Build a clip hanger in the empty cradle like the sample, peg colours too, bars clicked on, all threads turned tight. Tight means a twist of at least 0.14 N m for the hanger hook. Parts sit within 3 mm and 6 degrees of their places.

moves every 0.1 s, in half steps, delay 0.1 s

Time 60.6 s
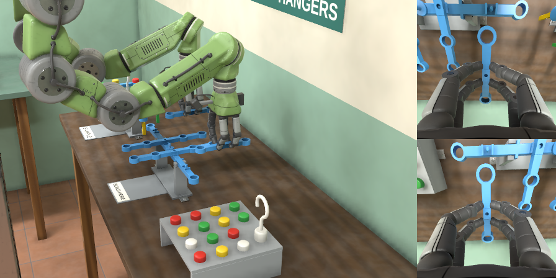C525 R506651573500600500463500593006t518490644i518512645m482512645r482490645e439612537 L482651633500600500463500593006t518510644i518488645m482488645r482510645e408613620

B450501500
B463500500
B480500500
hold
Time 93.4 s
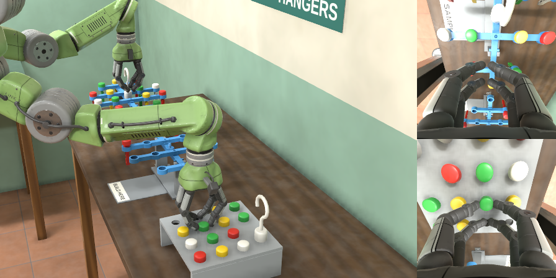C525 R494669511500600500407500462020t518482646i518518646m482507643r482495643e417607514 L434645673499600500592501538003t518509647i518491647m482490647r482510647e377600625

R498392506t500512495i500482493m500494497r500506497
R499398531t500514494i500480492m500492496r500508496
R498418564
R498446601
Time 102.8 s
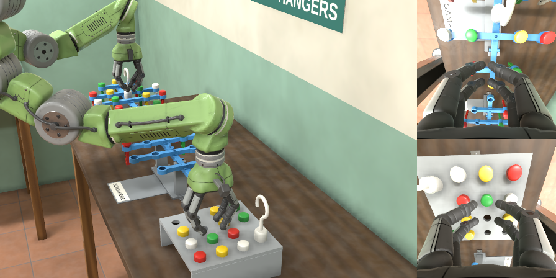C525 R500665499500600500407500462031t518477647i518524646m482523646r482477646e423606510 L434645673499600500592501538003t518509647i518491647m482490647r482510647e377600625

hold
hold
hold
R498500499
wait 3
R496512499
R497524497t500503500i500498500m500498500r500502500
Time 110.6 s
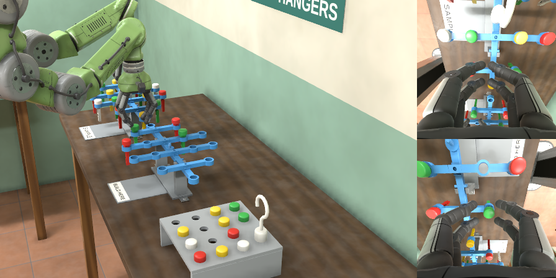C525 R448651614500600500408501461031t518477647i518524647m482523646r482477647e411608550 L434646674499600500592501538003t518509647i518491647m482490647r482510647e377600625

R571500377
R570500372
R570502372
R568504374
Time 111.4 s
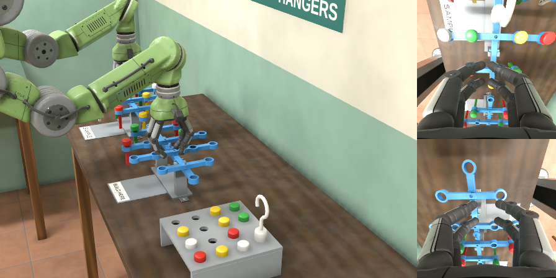C525 R476653564500600501408500461031t518477647i518524647m482523646r482477647e411610527 L434645673499600500592501538003t518509647i518491647m482490647r482510647e377600625

R557512369
R555514368
R551514367
R549516366
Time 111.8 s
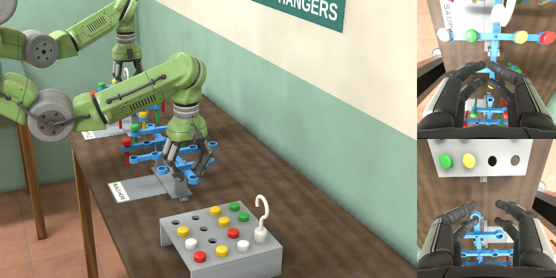C525 R488655537500600501408500461031t518477647i518524647m482523646r482477647e414610521 L434645673499600500592501538003t518509647i518491647m482490647r482510647e377600625

R548518364
R546520363
R543520367
R541520372
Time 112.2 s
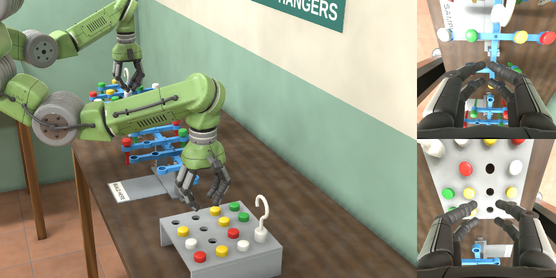C525 R497659510500600501408500461031t518477647i518524647m482523646r482477647e420609514 L434645673499600500592501538003t518509647i518491647m482490647r482510647e377600625

R534518389
R527516414
R515516446
R508516473
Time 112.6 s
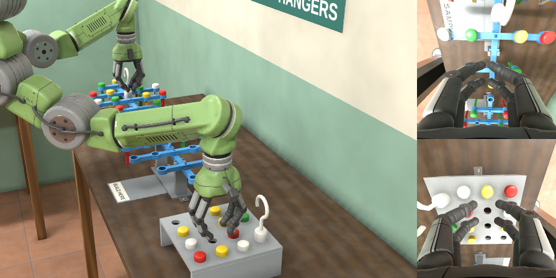C525 R504663490500600501408500461031t518477647i518524647m482523646r482477647e428607507 L434645673499600500592501538003t518509647i518491647m482490647r482510647e377600625

R500510492
hold
hold
hold
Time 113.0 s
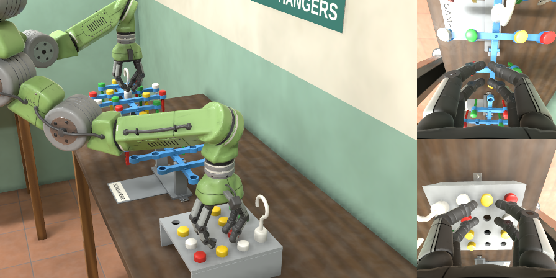C525 R504665488500600500408500461031t518477647i518524647m482523646r482477647e429608506 L434645673499600500592501538003t518509647i518491647m482490647r482510647e377600625

hold
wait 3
R498512499
R496526499t500503500i500497500m500498501r500503500
R496530501t500506500i500495500m500496501r500505500
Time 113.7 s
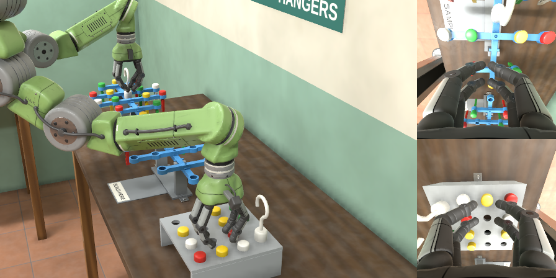C525 R504666488500600500408500461031t518477647i518524647m482523646r482477647e429608506 L434645673499600500592501538003t518509647i518491647m482490647r482510647e377600625

R498524501i500495500r500505500
Rt500505500i500495500m500494500r500505500
Rt500501500i500499500m500494500r500505500
Rt500505498i500493498m500493498r500506498
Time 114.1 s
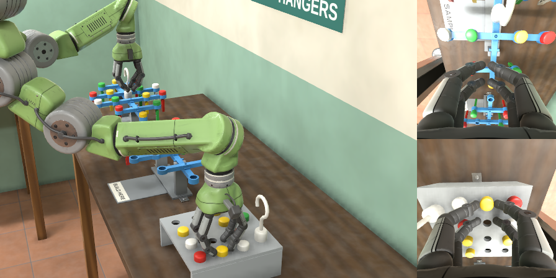C525 R504670488500600500408500461023t518482647i518520647m482519647r482482647e429609506 L434645673499600500592501538003t518509647i518491647m482490647r482510647e377600625

Rt500511496i500485495m500489495r500512495
R498504499t500515494i500479492m500483492r500517492
R498500499m500487494
R496476499t500515494i500478492m500490496r500509496
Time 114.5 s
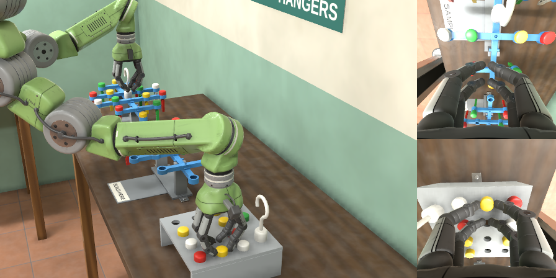C525 R504670488500600500408500461020t518483646i518519646m482507643r482493643e429609506 L434645673499600500592501538003t518509647i518491647m482490647r482510647e377600625

R496446499
R498416499
R496406505
R492414529
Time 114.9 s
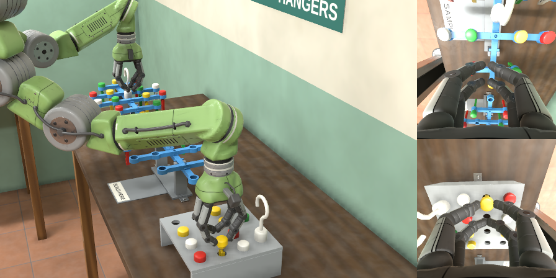C525 R504661488501600500408501461019t518483646i518519647m482506642r482494642e429607506 L434645673499600500592501538003t518509647i518491647m482490647r482510647e377600625

R486432556
R477450593
R471462621
R467470636
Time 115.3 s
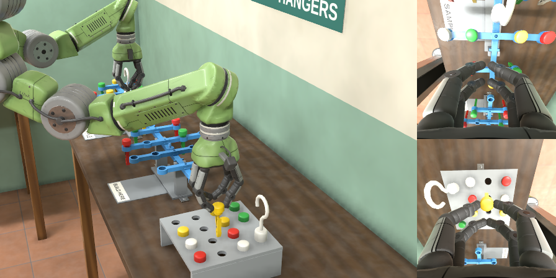C525 R502647498501600500408501461019t518483646i518519647m482506642r482494642e427603510 L434645673499600500592501538003t518509647i518491647m482490647r482510647e377600625

R466474640
R466476640
R465478638
R462480639
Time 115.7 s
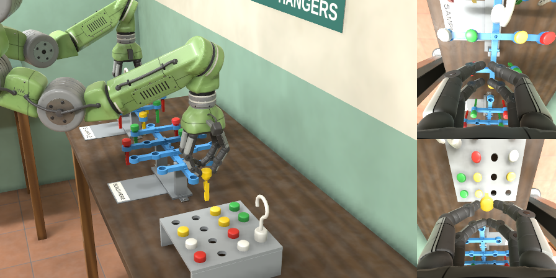C525 R495641526501600499408501461019t518483646i518519647m482506642r482494642e422602518 L434645673499600500592501538003t518509647i518491647m482490647r482510647e377600625

R460482638
R458484638
R457484635
R454486637
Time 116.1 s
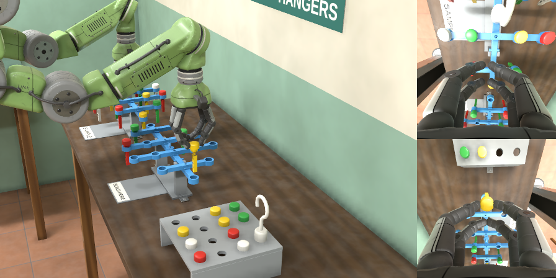C525 R488638554501600499408500461019t518483646i518519647m482506642r482494642e420601526 L434645673499600500592501538003t518509647i518491647m482490647r482510647e377600625

R452486636
R449490633
R447490633
R445492632
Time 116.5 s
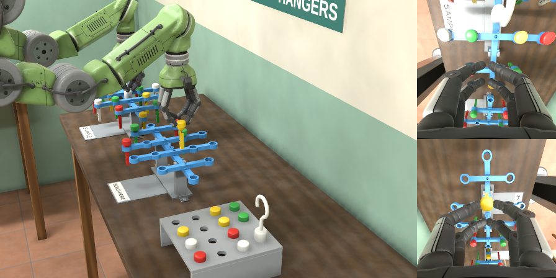C525 R479635582501600499408500461019t518483646i518519647m482506642r482494642e421599537 L434645673499600500592501538003t518509647i518491647m482490647r482510647e377600625

R443494633
R441496631
R441496631
R440500628
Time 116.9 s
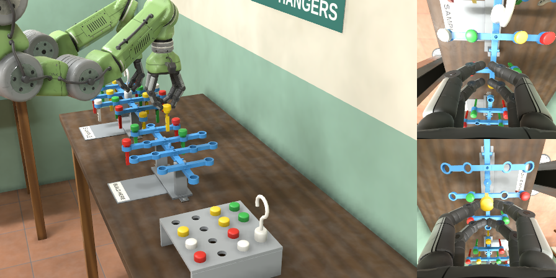C525 R467634609500600499408500461019t518483646i518519647m482506642r482494642e422598552 L434645673499600500592501538003t518509647i518491647m482490647r482510647e377600625

R441504627
R447518612
R455532591
R472540554
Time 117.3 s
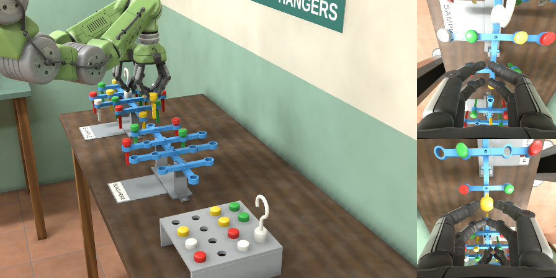C525 R456636635500600499408500461019t518483646i518519647m482506642r482494642e421594569 L434646674499600500592501538003t518509647i518491647m482490647r482510647e377600625

R488538521
R498524501
hold
hold
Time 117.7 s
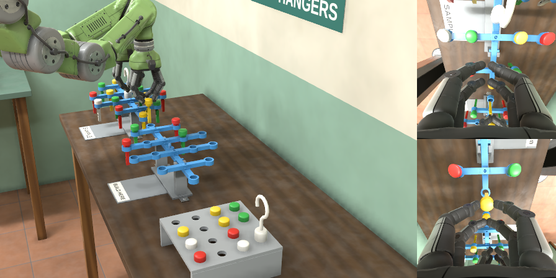C525 R452643642500600499408500461019t518483646i518519647m482506642r482494642e420595573 L434646674499600500592501538003t518509647i518491647m482490647r482510647e377600625

hold
R498500499
hold
R499498498
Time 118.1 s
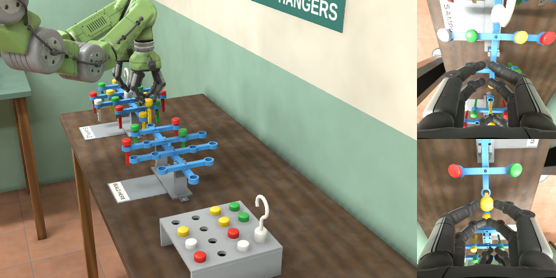C525 R452644642500600500408500461019t518483646i518519647m482506642r482494642e420595573 L434645673499600500592501538003t518509647i518491647m482490647r482510647e377600625

hold
hold
hold
R499498496
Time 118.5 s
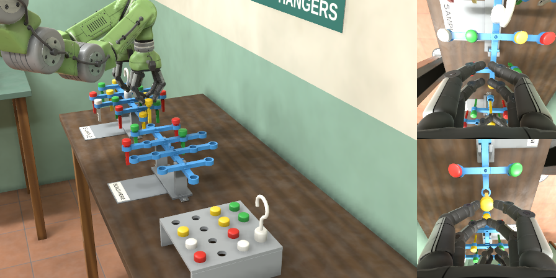C525 R452643642500600500408500461019t518483646i518519647m482506642r482494642e420595573 L434645673499600500592501538003t518509647i518491647m482490647r482510647e377600625

R500498494
hold
hold
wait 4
R499510498
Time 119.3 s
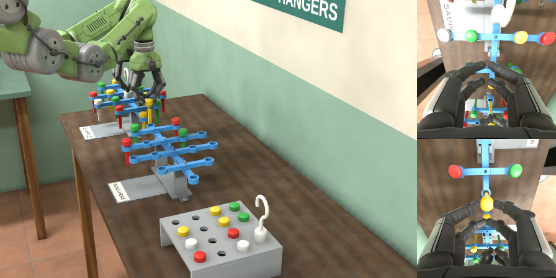C525 R452643642500600500408500461019t518483646i518519647m482506642r482494642e420595573 L434645673499600500592501538003t518509647i518491647m482490647r482510647e377600625

R501522498
R501534498
R501540498
R499546498
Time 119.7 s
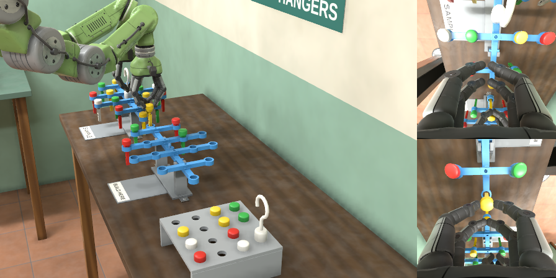C525 R453649642500600500408500461019t518483646i518519647m482506642r482494642e420596573 L434645674499600500592501538003t518509647i518491647m482490647r482510647e377600625

R499544498
R499536498
R499528498
R499520498
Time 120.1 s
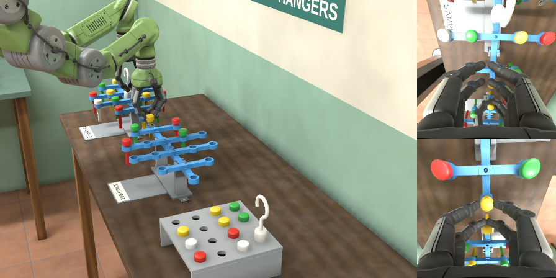C525 R453658642500600500408500461019t518483646i518519647m482506642r482494642e419598572 L434646674499600500592501538003t518509647i518491647m482490647r482510647e377600625

R499510498t500511496i500483493m500494497r500506497
R499504498t500504499i500494498m500498499r500502499
Rt500499500i500501500m500501500r500499500
Rt500499500i500501500m500501500r500499500
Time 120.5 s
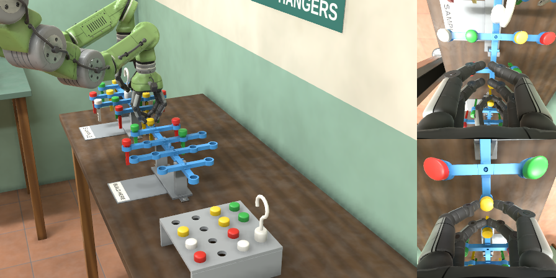C525 R453660642500600500408500461021t518483647i518519647m482506643r482493642e419599572 L434645673499600500592501538003t518509647i518491647m482490647r482510647e377600625

Rt500498500i500502500m500502500r500498500
Rt500498500i500502500m500502500r500498500
Rt500495500i500505500m500508501r500492501
Rm500512503r500489503
Ri500502500m500512503r500489503
Ri500499500m500509503r500492503
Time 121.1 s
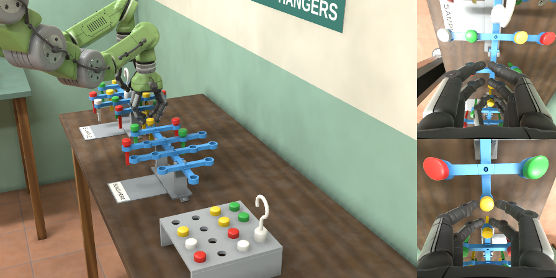C525 R453660642500600500408500461031t518477647i518524647m482514644r482486644e419599572 L434646674499600500592501538003t518509647i518491647m482490647r482510647e377600625

Rr500495502
Rm500503501r500497501
Rr500498500
R499490496
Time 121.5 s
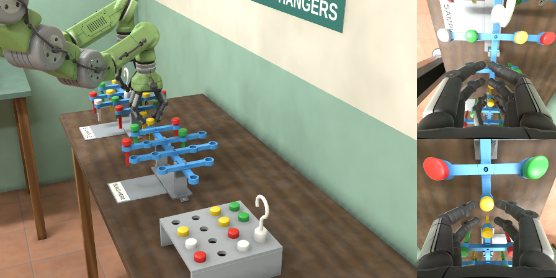C525 R453660642500600500408500461031t518476647i518523647m482522647r482478647e419599572 L434645673499600500592501538003t518509647i518491647m482490647r482510647e377600625

R499480496
R502466492
R507458481500504500500
R523458450500512500500
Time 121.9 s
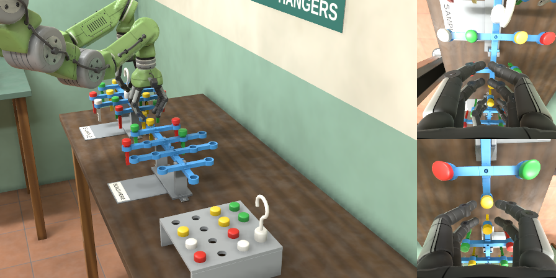C525 R453655642501600500408501461031t518476647i518523647m482523647r482477646e419599572 L434646674499600500592501538003t518509647i518491647m482490647r482510647e377600625

R539468414499524502500
R555482387499534502500
R563492375500540500500
R565500369498542499500
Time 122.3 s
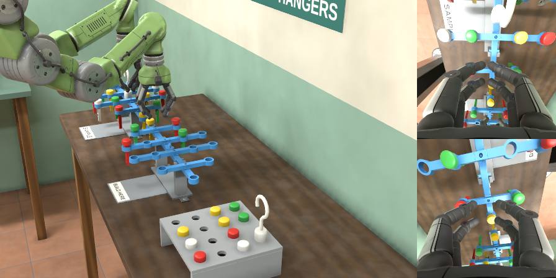C525 R462650625500600501402500479031t518476647i518523647m482523647r482477646e421604562 L434645673499600500592501538003t518509647i518491647m482490647r482510647e377600625

R563502366498542501500
R561502368498540501500
R561502368498540499500
R559504367498540499500
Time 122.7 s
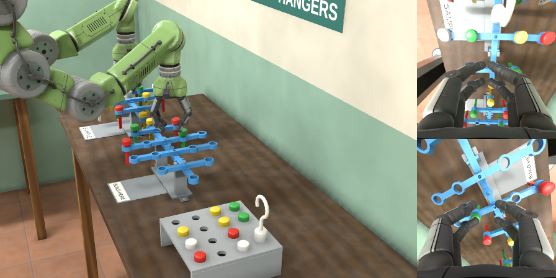C525 R475650598500600501400500507031t518476647i518523647m482523647r482477646e423610547 L434645673499600500592501538003t518509647i518491647m482490647r482510647e377600625

R558506365498540501500
R556508362498540501500
R554510364498538499500
R551512365498538499500
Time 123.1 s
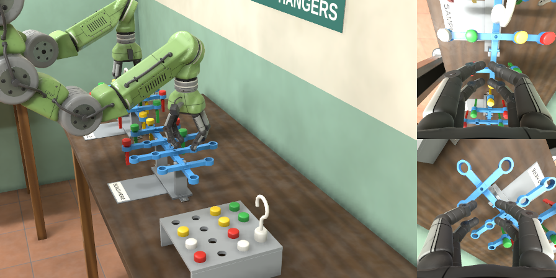C525 R486651571500600501406499535031t518476647i518523647m482523647r482477646e424613535 L434645673499600500592501538003t518509647i518491647m482490647r482510647e377600625

R548514364498538499500
R546514363498540499500
R544514363498538499500
R542516362498538499500
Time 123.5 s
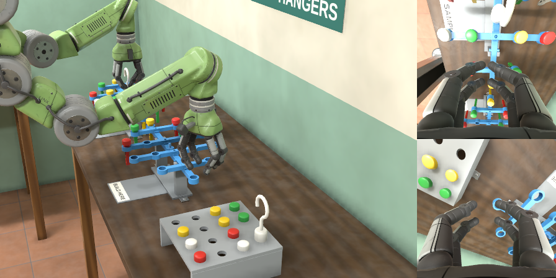C525 R496654544500600501419499559031t518476647i518523647m482523647r482477646e425615525 L434645673499600500592501538003t518509647i518491647m482490647r482510647e377600625

R540518362498538499500
R538520361498538499500
R537520363498538499500
R535520364498540499500
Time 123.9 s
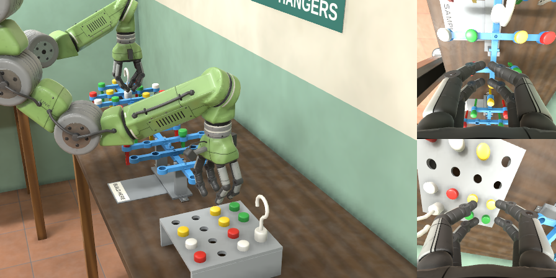C525 R505658516500600501437499578031t518476647i518523647m482523647r482477646e430615516 L434645673499600500592501538003t518509647i518491647m482490647r482510647e377600625

R533518370498542499500
R528516389498534499500
R522516415498522499500
R513518448499512498500
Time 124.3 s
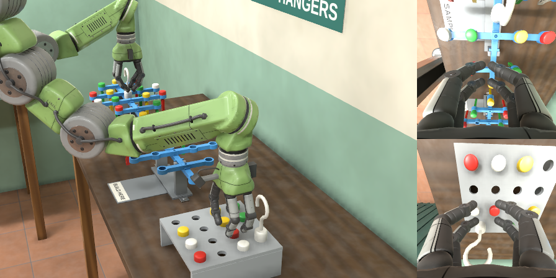C525 R512662492499600501459499591031t518476647i518523647m482523647r482477646e437613507 L434645673499600500592501538003t518509647i518491647m482490647r482510647e377600625

R505516474
R500510492
hold
R498498501
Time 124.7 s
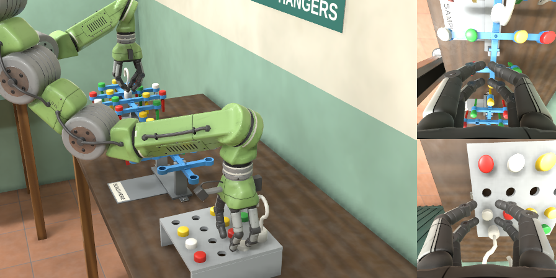C525 R513665486500600500462500593031t518476647i518523647m482523647r482477646e438612504 L434645673499600500592501538003t518509647i518491647m482490647r482510647e377600625

hold
hold
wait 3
R497498503
hold
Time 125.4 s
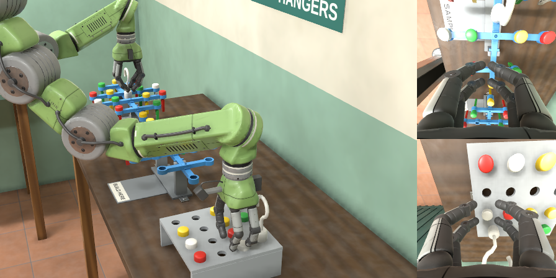C525 R513665486500600500462500593031t518476647i518523647m482523647r482477646e438612504 L434645673499600500592501538003t518509647i518491647m482490647r482510647e377600625

hold
hold
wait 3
R498512501
R498524501t500504500i500497500m500497500r500503500
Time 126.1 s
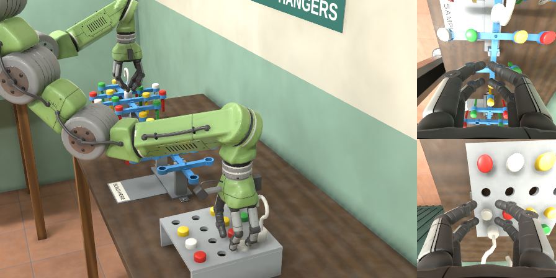C525 R513665487500600500462500593031t518476647i518523647m482523647r482477646e438612504 L434645673499600500592501538003t518509647i518491647m482490647r482510647e377600625

R498528501t500506500i500495500m500495500r500505500
R498522499t500506500i500495500m500494500
Rt500506500i500494500m500494500r500505500
Ri500495500m500499500r500500501
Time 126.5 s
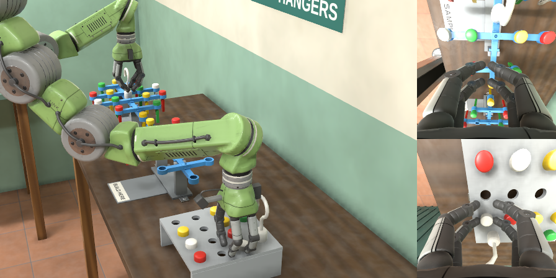C525 R513670487500600500462500593021t518482647i518519647m482519647r482480647e438613504 L434645673499600500592501538003t518509647i518491647m482490647r482510647e377600625

Rt500505498i500493497m500492497r500507497
Rt500508496i500487494m500485494r500515494
Rt500511494i500484492m500479491r500521491
R496498499m500480492r500520492
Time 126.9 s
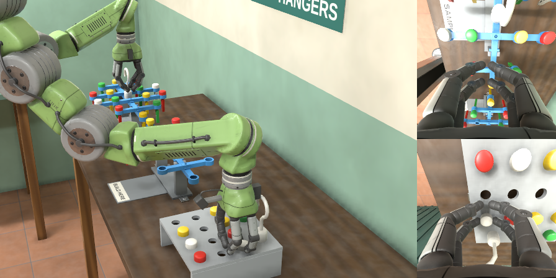C525 R513670487500600500462500593002t518490644i518508643m482517646r482481646e438613504 L434645673499600500592501538003t518509647i518491647m482490647r482510647e377600625

R496474499t500504498i500494497
R498446499i500495498
R500418500
R498408506t500498501i500503502m500490497r500510497
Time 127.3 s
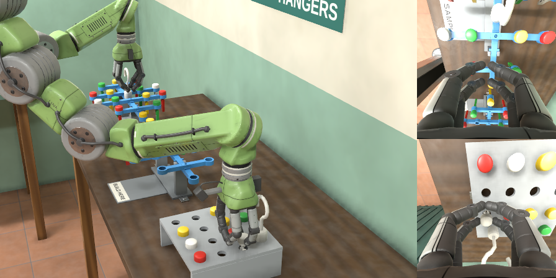C525 R513664487500600500462500593000t518493643i518505641m482517646r482482646e438612504 L434645673499600500592501538003t518509647i518491647m482490647r482510647e377600625

R497416524t500493503i500509504m500496499r500504499
R496434551
R493452590t500501500i500500499m500489496r500511496
R493464619t500509496i500489495m500481492r500519493
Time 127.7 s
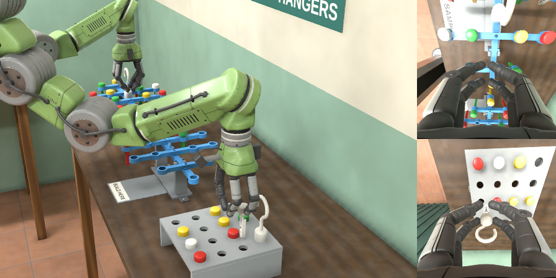C525 R513648493501600500462500593009t518487645i518512645m482518647r482481646e439609506 L434645673499600500592501538003t518509647i518491647m482490647r482510647e377600625

R490472635i500487494m500480492r500520492
R489476638i500491496
R485482637t500501499i500498499m500485494r500515494
R484484637t500494502i500508503m500495498r500505498
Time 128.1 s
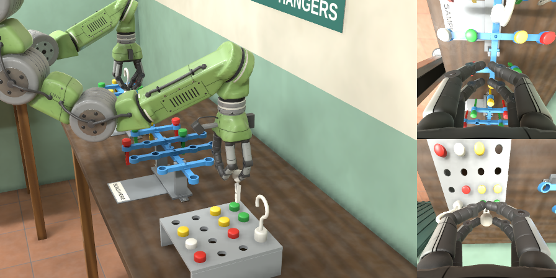C525 R511643521501600500462501593000t518493643i518505642m482517646r482482646e438607516 L434645673499600500592501538003t518509647i518491647m482490647r482510647e377600625

R480484636t500494503i500509504m500496499r500504499
R478486635t500497502i500505502m500493498r500507498
R473488636t500505498i500494497m500485494r500515494
R473488636t500509496i500487494m500480492r500520492
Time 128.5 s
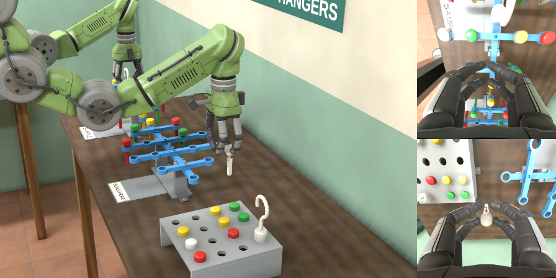C525 R507641549500600500462501593008t518488645i518512644m482518646r482481646e438606527 L434645673499600500592501538003t518509647i518491647m482490647r482510647e377600625

R469490635
R466492632
R464492633t500498501i500503502m500490497r500510497
R462492633t500493502i500509504m500496499r500504499
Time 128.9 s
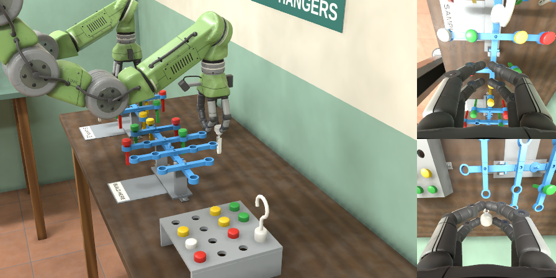C525 R501639577500600499462501593000t518492643i518505641m482517646r482482646e438604539 L434645673499600500592501538003t518509647i518491647m482490647r482510647e377600625

R459496630t500494502
R458498623t500498501i500503501m500492498r500507498
R463500606t500506498i500492497m500485494r500515495
R469500585t500510496i500486494m500480492r500520492
